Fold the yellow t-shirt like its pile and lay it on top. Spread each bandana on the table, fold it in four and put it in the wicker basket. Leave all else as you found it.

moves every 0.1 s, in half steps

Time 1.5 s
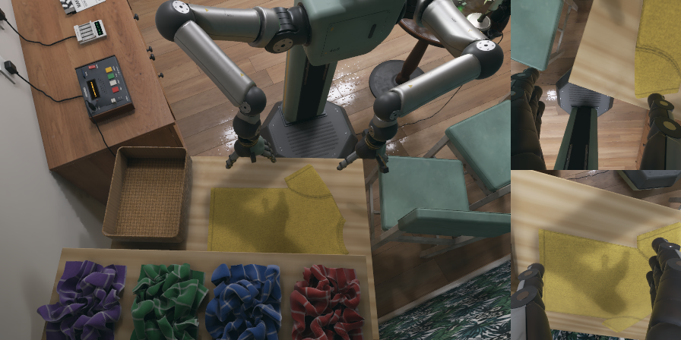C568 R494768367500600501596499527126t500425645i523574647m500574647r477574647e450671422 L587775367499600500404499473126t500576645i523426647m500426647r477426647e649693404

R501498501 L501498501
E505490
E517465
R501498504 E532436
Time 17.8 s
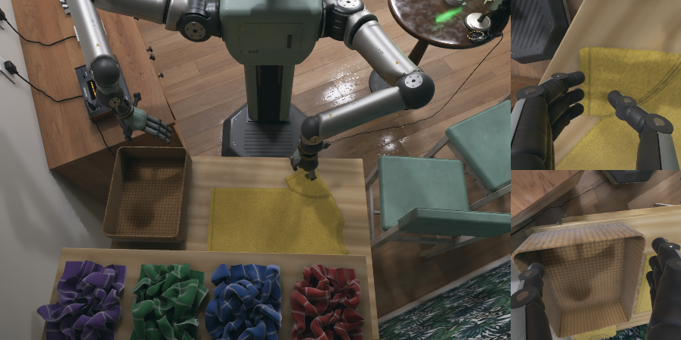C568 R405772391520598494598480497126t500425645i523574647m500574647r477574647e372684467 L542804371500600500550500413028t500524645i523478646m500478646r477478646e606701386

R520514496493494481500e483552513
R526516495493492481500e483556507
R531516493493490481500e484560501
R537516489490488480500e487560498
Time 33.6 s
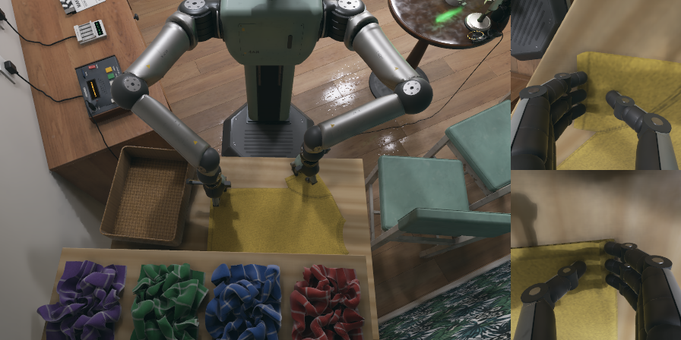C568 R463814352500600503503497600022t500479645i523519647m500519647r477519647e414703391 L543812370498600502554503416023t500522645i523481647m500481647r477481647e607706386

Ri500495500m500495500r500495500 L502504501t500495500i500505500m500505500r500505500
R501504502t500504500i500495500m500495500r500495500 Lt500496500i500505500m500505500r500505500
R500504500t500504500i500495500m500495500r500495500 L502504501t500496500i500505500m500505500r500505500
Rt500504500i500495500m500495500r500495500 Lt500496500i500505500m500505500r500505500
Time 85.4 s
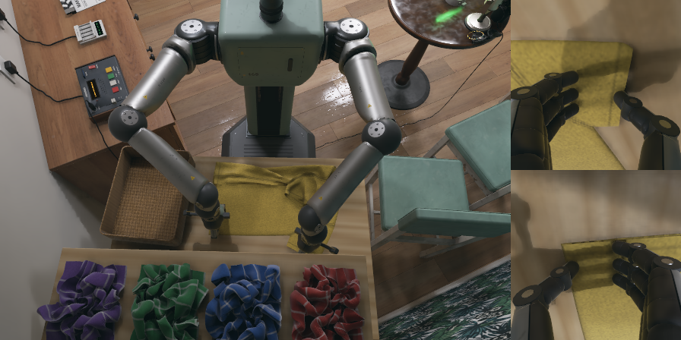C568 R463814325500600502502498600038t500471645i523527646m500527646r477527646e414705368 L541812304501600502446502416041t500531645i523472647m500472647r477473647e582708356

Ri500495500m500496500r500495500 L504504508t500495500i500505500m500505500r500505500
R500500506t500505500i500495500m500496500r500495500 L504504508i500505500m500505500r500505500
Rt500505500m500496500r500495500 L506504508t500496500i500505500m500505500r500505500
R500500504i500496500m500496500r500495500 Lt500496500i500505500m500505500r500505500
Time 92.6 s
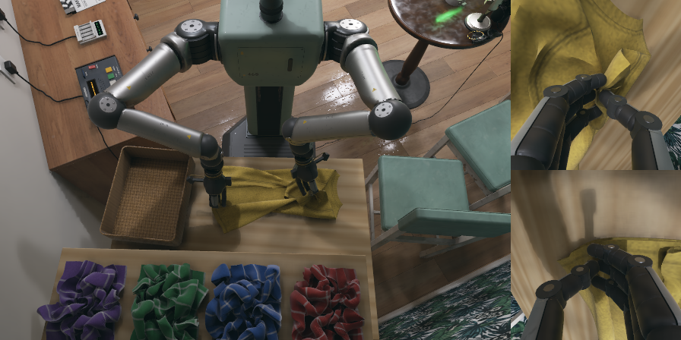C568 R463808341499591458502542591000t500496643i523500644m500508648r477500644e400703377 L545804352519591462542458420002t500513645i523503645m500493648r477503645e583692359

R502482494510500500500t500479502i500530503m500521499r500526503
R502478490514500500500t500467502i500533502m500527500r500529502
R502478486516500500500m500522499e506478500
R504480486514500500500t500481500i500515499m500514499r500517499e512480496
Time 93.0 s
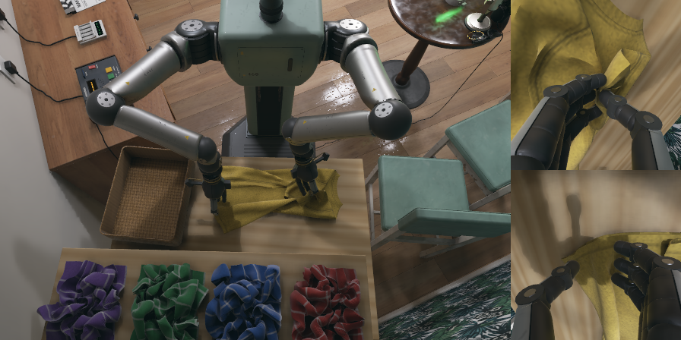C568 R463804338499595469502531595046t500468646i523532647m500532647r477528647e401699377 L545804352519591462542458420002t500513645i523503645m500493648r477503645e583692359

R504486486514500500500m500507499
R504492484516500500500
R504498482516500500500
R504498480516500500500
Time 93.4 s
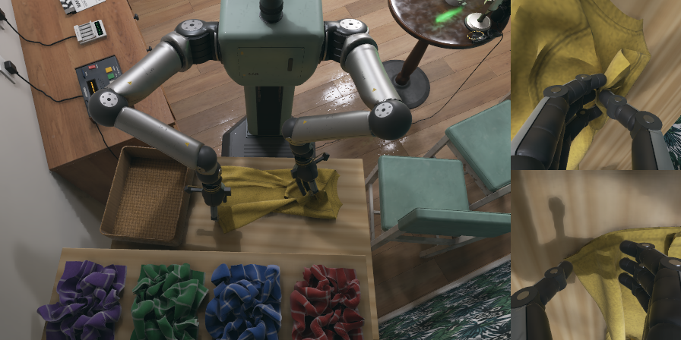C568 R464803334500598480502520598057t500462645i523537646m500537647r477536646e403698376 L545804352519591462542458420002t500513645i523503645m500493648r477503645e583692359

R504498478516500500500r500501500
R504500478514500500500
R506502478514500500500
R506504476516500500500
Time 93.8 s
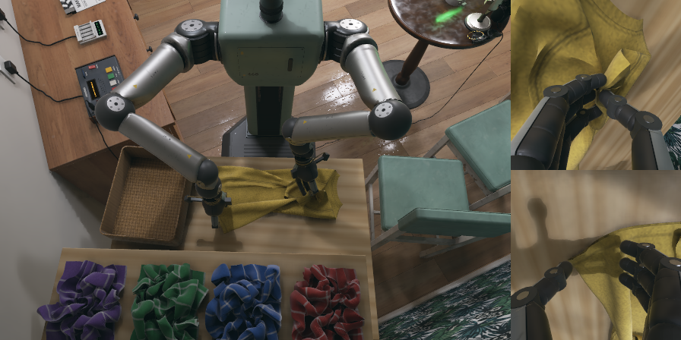C568 R465803330500600490502510600057t500462645i523537646m500537647r477537646e408698373 L545804352519591462542458420002t500513645i523503645m500493648r477503645e583692359

R506504474514500502500
R506504476512500502500
R504504482510500500500
R504504488508500500500
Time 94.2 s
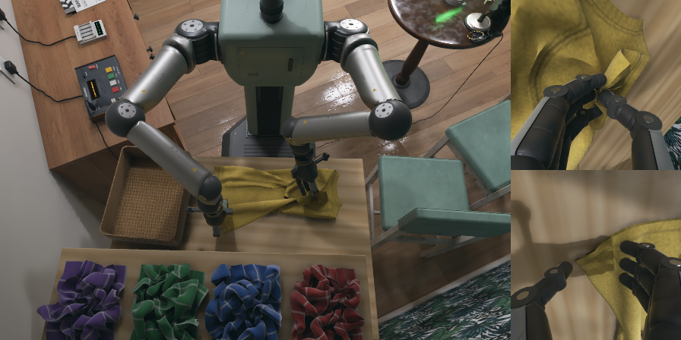C568 R466805324500600502502498600057t500462645i523537646m500537647r477537646e415699369 L545804352519591462542458420002t500513645i523503645m500493648r477503645e583692359

R502502494
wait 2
L500498502
hold
R502498504500498500500
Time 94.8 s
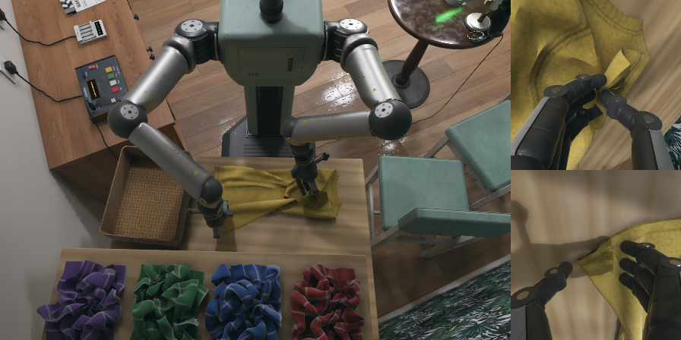C568 R466805324500600503502497600057t500462645i523537646m500537647r477537646e416700368 L545804352519591462542458420002t500513645i523503645m500493648r477503645e583692359

R504498506500492500500
R506500508500486500500
R508500512500484500500
R508500512498482500500
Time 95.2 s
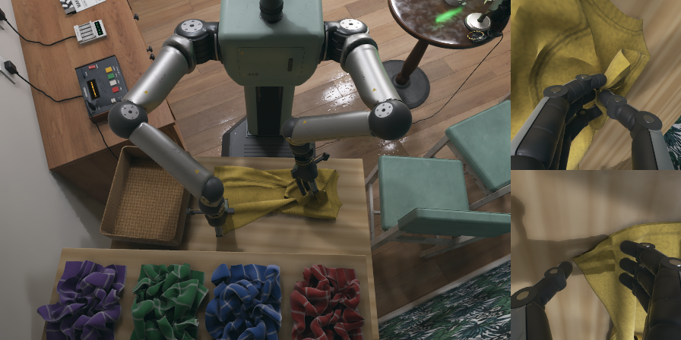C568 R467805325500600503493497600057t500462645i523537646m500537647r477537646e417700368 L545804352519591462542458420002t500513645i523503645m500493648r477503645e583692359

R508502510498482500500
R508504510500482500500
R508504510500480500500
R506504508500480500500e508494498
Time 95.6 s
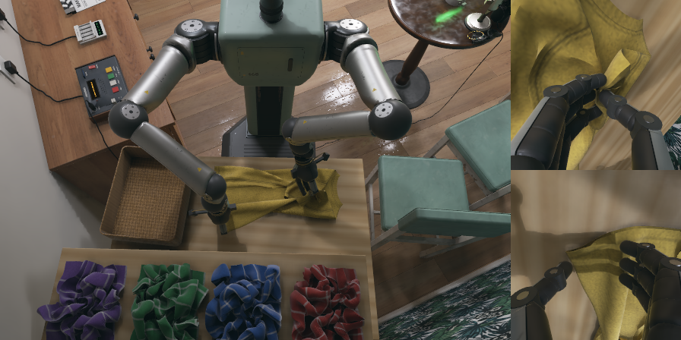C568 R469806327499600502479498598057t500462645i523537646m500537647r477537646e417699367 L545804352519591462542458420002t500513645i523503645m500493648r477503645e583692359

R504506506500482500500
R504508506500482500500
R504510506500482500500
R502514504500484500500
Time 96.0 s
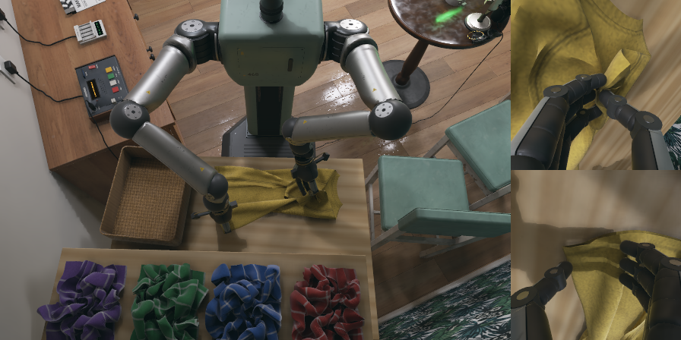C568 R470808328499600502465498594057t500462645i523537646m500537647r477537646e418699367 L545804352519591462542458420002t500513645i523503645m500493648r477503645e583692360

R500518502500488500500
R500522502
R500524502
R500514502498500500500
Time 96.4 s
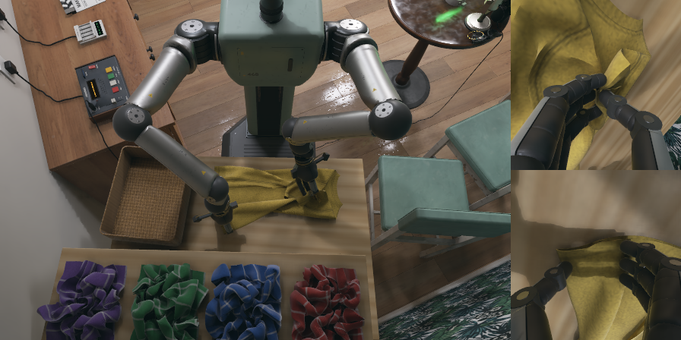C568 R470813328499600502460498592057t500462645i523537646m500537647r477537646e419702366 L545804352519591462542458420002t500513645i523503645m500493648r477503645e583692360

R500504502
hold
hold
Rt500501500m500499500
R498502504t500504500i500496500m500496500r500496501
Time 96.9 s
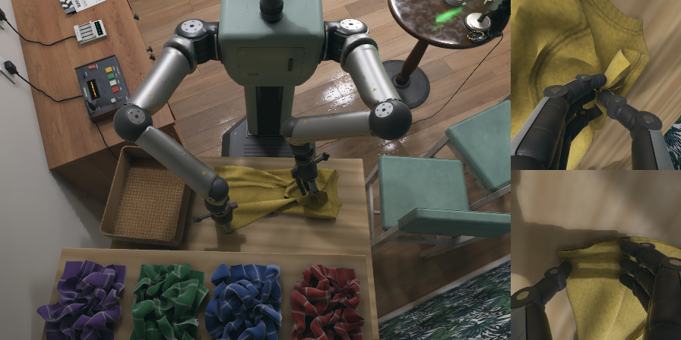C568 R470813328499600502460498592057t500462645i523537646m500537647r477537646e419702366 L545804352519591462542458420002t500513645i523503645m500493648r477503645e583692360

R498502506t500505499i500495500m500495500
R498502506t500505499m500495500r500495500
R498502506t500505500i500495500m500495500r500495500
R498502506t500505500i500495500m500495500r500495500
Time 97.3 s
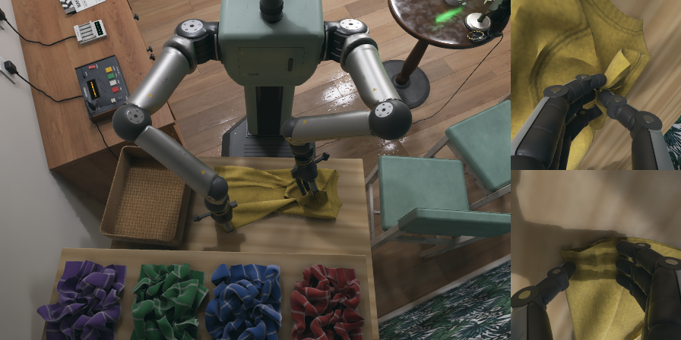C568 R469814329499600502460498592047t500467645i523532646m500531647r477532646e419702366 L545804352519591462542458420002t500513645i523503645m500493648r477503645e583692359

R498502506t500505500i500495500m500495500
Rt500505500i500495500m500495500r500496501
R498502504t500505500i500495500m500495500r500496501
R498502506t500505500i500495500m500495500r500496501
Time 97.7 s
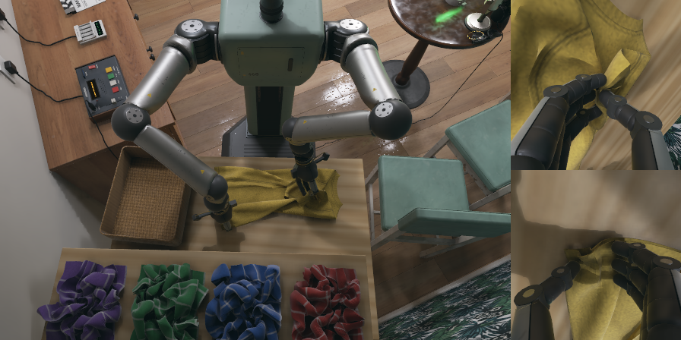C568 R469814330499600502460498592036t500472645i523526646m500526647r477528646e418702367 L545804352519591462542458420002t500513645i523503645m500493648r477503645e583692359

R498502506t500505500i500495500m500495500r500495500
R498502504t500505500i500495500m500495500r500495500
R498502504t500505500i500495500m500495500r500495500
R498502506t500505500i500495500m500495500
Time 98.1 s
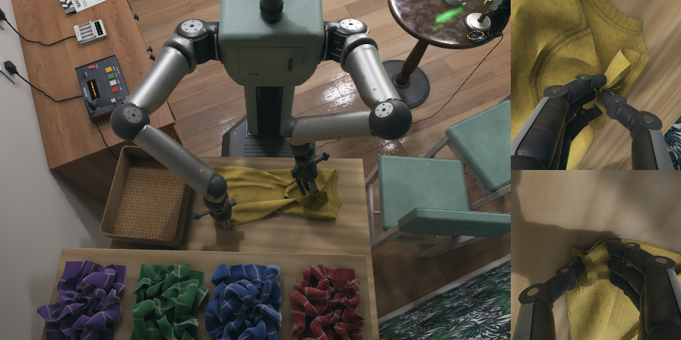C568 R468814330499600502460498592026t500477645i523521646m500521647r477524646e417702367 L545804352519591462542458420002t500513645i523503645m500493648r477503645e583692359

R498502506t500505500i500495500m500495500r500496500
R498502504t500505500i500495500m500495500r500496500
R498502504t500505500i500495500m500495500r500496501
R498502504t500505500i500495500m500495500r500496501
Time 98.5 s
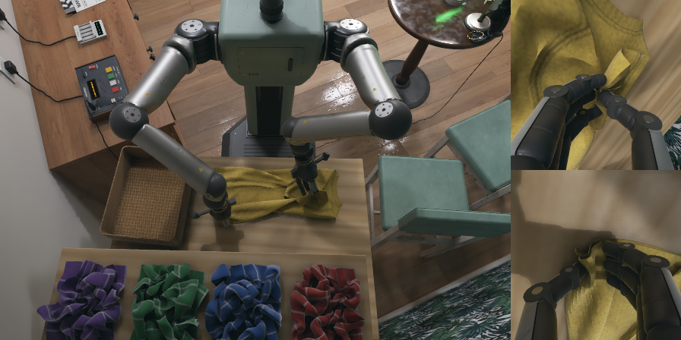C568 R468814331499600502460498592016t500482645i523516646m500516647r477519646e417702367 L545804352519591462542458420002t500513645i523503645m500493648r477503645e583692359

R498502504t500505500i500495500m500495500r500496501
R498502504t500505500i500495500m500494500r500495500
R498502506t500505500i500495500m500494500r500495500
Rt500505500i500495500m500494500r500495500
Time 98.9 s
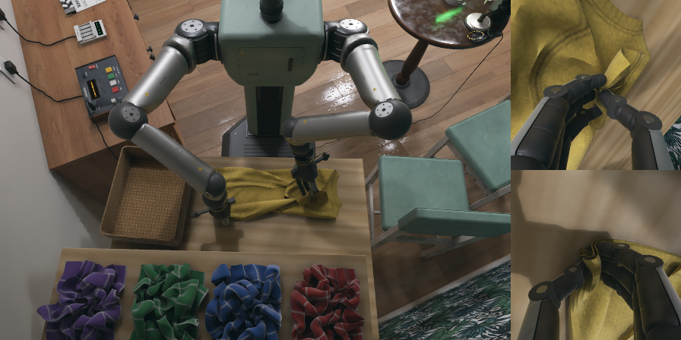C568 R468813332499600502460498592006t500487645i523511647m500510647r477514646e416702368 L545804352519591462542458420002t500513645i523503645m500493648r477503645e583692359

R498502504t500505500i500495500m500494499r500496500
R498502504t500505500i500495500m500494499r500496500
Rt500506500i500495500m500494500r500496501
R500502504t500501500i500495500m500494500r500496501
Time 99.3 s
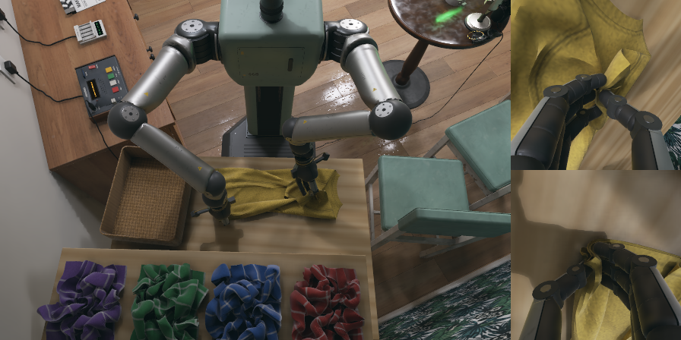C568 R468813332499600501460499592002t500489646i523506647m500509648r477510647e416701368 L545804352519591462542458420002t500513645i523503645m500493648r477503645e583692359

Rt500501499i500494500m500498499r500496500
Rr500494500
Rr500494499
Ri500497499r500495500
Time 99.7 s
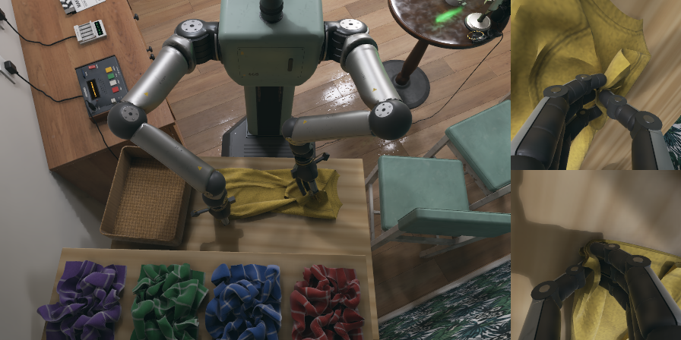C568 R468813332499600501460499592003t500488646i523502647m500508647r477505647e416701368 L545804352519591462542458420002t500513645i523503645m500493648r477503645e583692359

R498500502m500498499r500499500
R496496502498504500500t500506497i500496498m500496498r500499499
R494488502494508498500t500510496i500495498m500494498r500497498
R492480502490510498500t500512495i500494497m500493497r500496498 Le494490502
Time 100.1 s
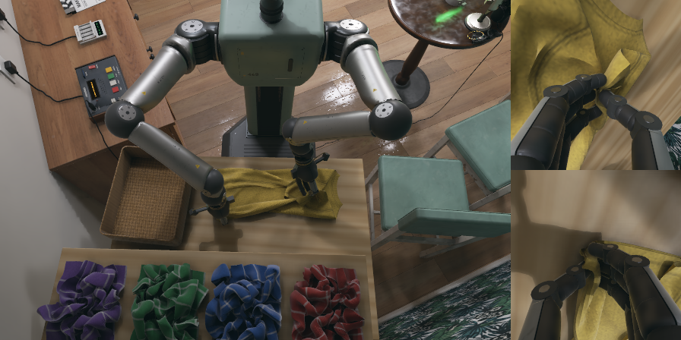C568 R467812332500600498464502593001t500489645i523499646m500508647r477503646e414701369 L545804351519591462542458420002t500513645i523503645m500493648r477503645e583692360

R490474502488514498500 L500496502e488480504
R490472502486516498500 Le488480504
R490476504486514498500
R492480504486514498500 L502498502
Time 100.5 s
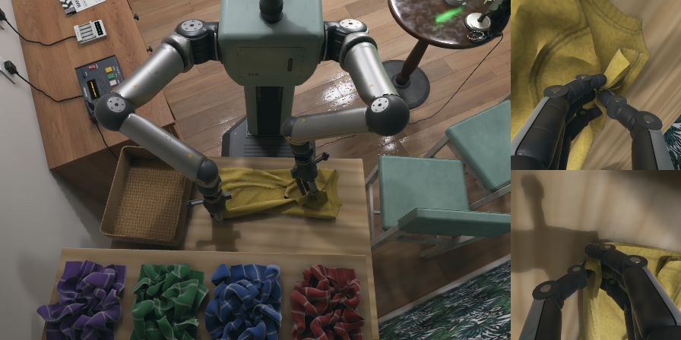C568 R464807332500599488475512596001t500491645i523496644m500509647r477501645e408698373 L545804351519591462542458420002t500513645i523503645m500493648r477503645e580688360

R494484502486516498500
R496488502486516498500
R496494504484514498500 L500498502498500500500
R496498508478512498500e488500508 L500498504496500498500
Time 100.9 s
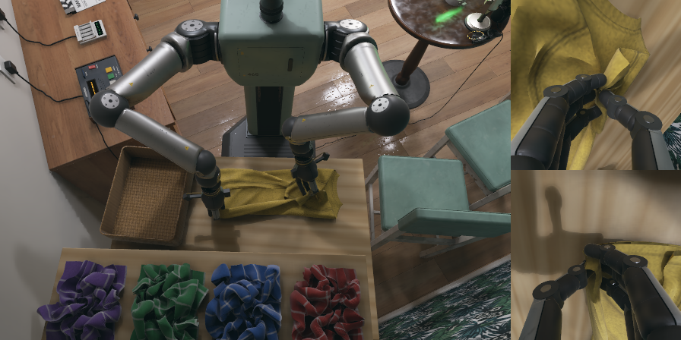C568 R463805332500597476486524596001t500491645i523496644m500509647r477501645e404698375 L545803351519590461542457420002t500513645i523503645m500493648r477503645e580688360

R496500512474512496500 L500500504492500496500
R498500516472510494500 L500500502492500496500
R498502520472510496500 L500498502492500496500
R498502522472510496500 L500498502492500496500e464494501
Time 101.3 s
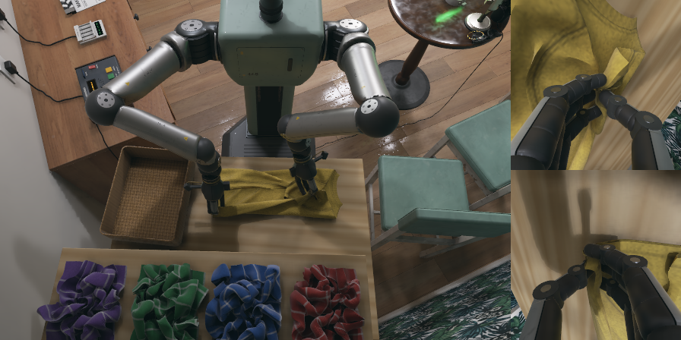C568 R462805335500591459493541591001t500491645i523496644m500509647r477502645e400700378 L545803352522588457541452422002t500513645i523503645m500493648r477503645e575688360

R500502526474510496500 L502500502492500496500e458488503
R500502526474508496500e490536500 L502498502492500496500e458488505
R500502522478506496500e488544500 L500498504494500498500
R500504518484506498500 L500500502496500498500
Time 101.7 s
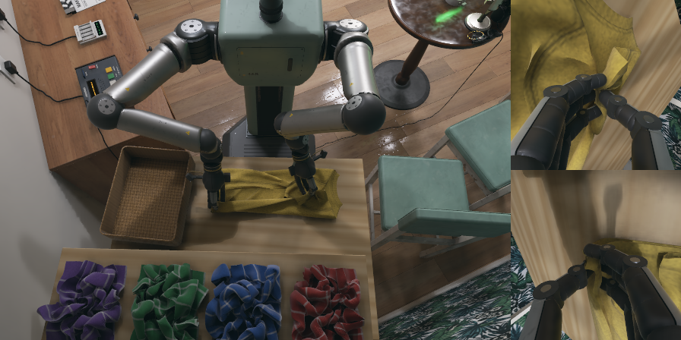C568 R462806340499581441501559581001t500491645i523496644m500509647r477501645e398706378 L545803352524584452539446425002t500513645i523503645m500493648r477503645e566686360

R502502510488504498500 L502500502
R504500506
L502498502498500500500
hold
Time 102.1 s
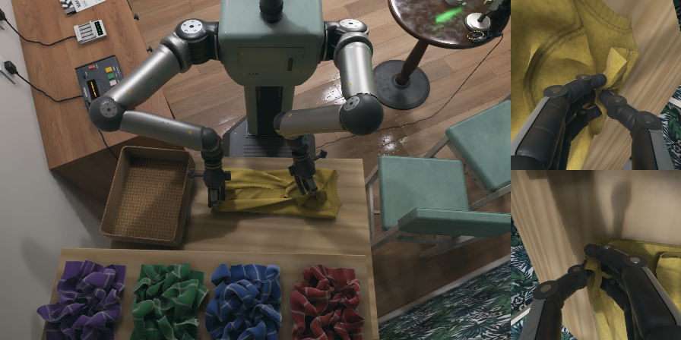C568 R462806341499579438502562579001t500491645i523496644m500509647r477501645e398708378 L545803352524584451539445426002t500513645i523503645m500493648r477503645e565687360

hold
hold
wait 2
R500498508502500500500
R500500512504500500500
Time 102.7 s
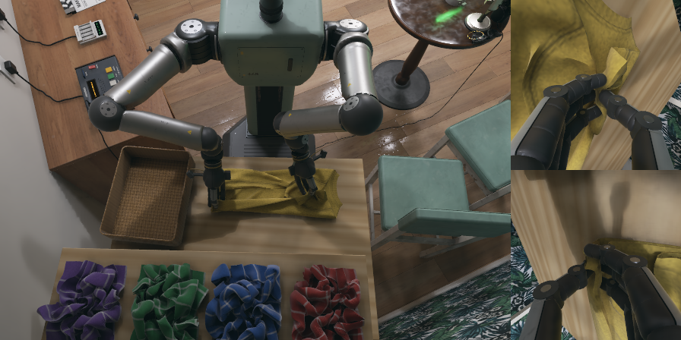C568 R462806341499579439502561579001t500491645i523496644m500509647r477501645e398708378 L545803352524584451539445426002t500513645i523503645m500493648r477503645e564687360

R500500516506502500500
R500500516508502502500
R502500516506500502500
R502500514504500500500
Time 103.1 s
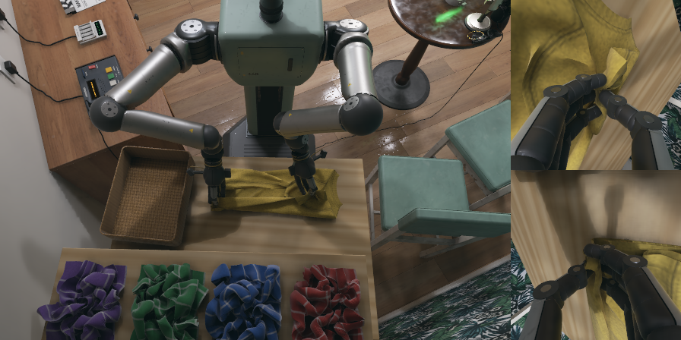C568 R462807345498582443502557582001t500491645i523496644m500509647r477501645e399707377 L545803352524584451539445426002t500513645i523503645m500493648r477503645e564687360

R500498510504500500500
hold
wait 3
Rt500507496i500501500m500493497r500500499 Lt500491496i500499500m500509496r500500499
Rt500500499i500510502m500499499r500507501 Lt500498498i500491501m500501497r500492501
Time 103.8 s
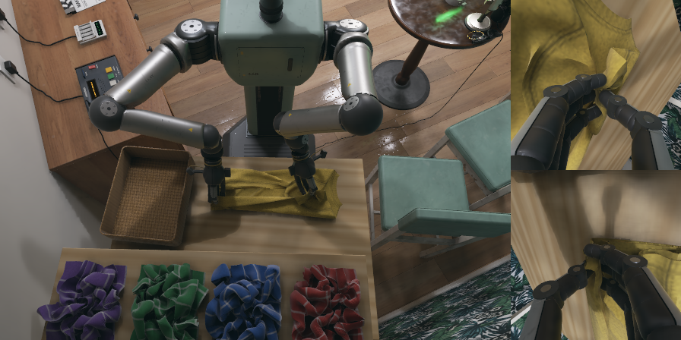C568 R462807345498583444502556583001t500491645i523496644m500510647r477502645e399707377 L545803352524584451539445426002t500513645i523503645m500493648r477502645e564687360

Rt500491500i500520502m500507499r500515501 Lt500506499i500484501m500491498r500484501
Rt500488500i500517501m500510499r500517501 Lt500509500i500484501m500487498r500484501
Rt500487500i500518501m500511499r500514500 Lt500510500i500483501m500487499r500482501
Rt500492500i500510500m500507500r500507500 Lt500506501i500489501m500492500r500489501
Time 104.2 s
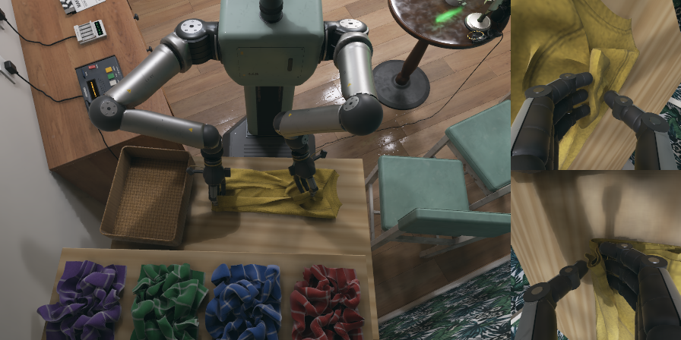C568 R462807345498583444502556583021t500480644i523516646m500519646r477519646e399707377 L545803352524584451539445426021t500520645i523485646m500481646r477484646e564687360

Ri500506500m500503500 Lm500497500
Ri500502500
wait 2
L502500504502500500500
R502500504504500500500 L500500506504500502500
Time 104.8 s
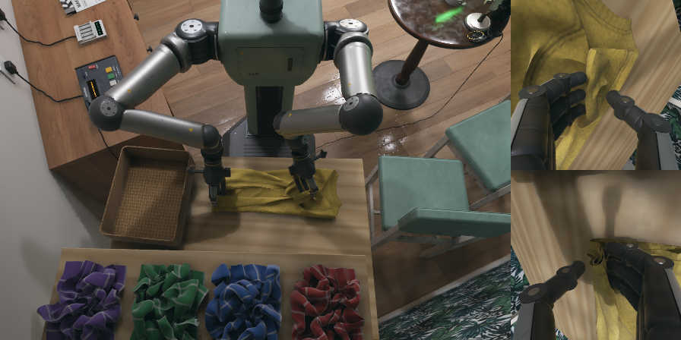C568 R462807345498583444502556583025t500478644i523520646m500520646r477520646e399707377 L545803352524584452539446425024t500522645i523480646m500480646r477480647e565687360

R502500508508500500500 L498500508506500504500
R502498512510500500500 L498500510508500504500
R502498516514500500500 L496500512512498506500
R502500518518500500500 L494500516514500508500e540490503
